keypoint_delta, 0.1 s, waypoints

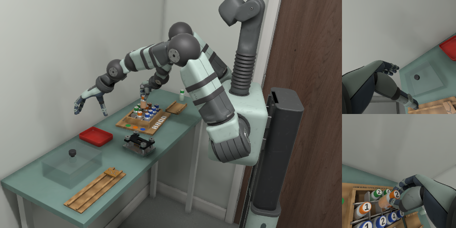R -82 677 1523, -17 97 15, -40 -20 89, 17, tips 13 24 104, 20 54 105, 5 54 105, -9 36 47. L -244 554 1080, 0 100 0, 99 0 -15, 81, tips 13 10 103, 18 -89 104, 3 -89 105, -11 -90 102. Base. Camera 825, 3 45 89, 100 -8 0

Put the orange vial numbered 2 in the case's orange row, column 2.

R499524500495496513506502489t502517494i499490497m500492496r500500500 L501500500499499500499499500 B500500500
